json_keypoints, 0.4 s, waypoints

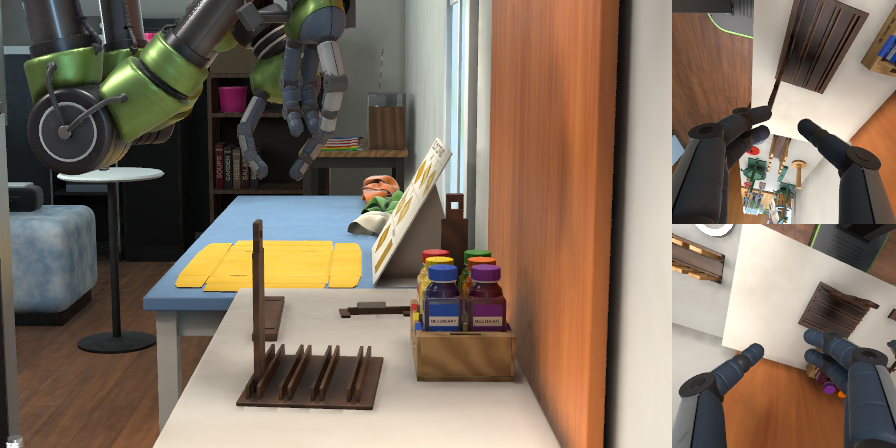R 427 -314 357, 0 1 -100, -43 90 0, 41, tips 0 -30 145, 12 28 147, -12 29 146. L 371 -127 290, -6 -28 -96, 99 10 -10, 27, tips 0 23 145, 12 -21 146, -12 -22 146. Base. Camera 475 -1487 425, -2 99 -15, 100 2 0
{"right": {"points": [426.2, -314.7, 476.6, 439.5, -341.6, 356.5, 413.6, -286.5, 356.7], "thumb": [0.0, -29.5, 145.0], "index": [11.5, 28.4, 146.8], "middle": [-11.5, 28.6, 146.4]}, "left": {"points": [379.1, -93.3, 404.4, 394.8, -124.9, 287.2, 347.9, -129.8, 291.9], "thumb": [0.0, 22.9, 145.3], "index": [11.5, -21.1, 146.1], "middle": [-11.5, -22.0, 146.4]}, "base": [0.0, 0.0, 0.000]}

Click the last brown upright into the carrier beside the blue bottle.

{"right": {"points": [426.5, -314.8, 476.5, 439.8, -341.9, 356.4, 413.8, -286.5, 356.6], "thumb": [0.0, -29.2, 144.9], "index": [11.5, 27.9, 146.7], "middle": [-11.5, 28.4, 146.4]}, "left": {"points": [363.1, -127.1, 368.7, 369.3, -159.3, 250.9, 322.7, -153.8, 256.4], "thumb": [0.0, 23.3, 145.0], "index": [11.5, -20.9, 145.9], "middle": [-11.5, -22.1, 146.4]}, "base": [0.0, -0.2, 0.000]}
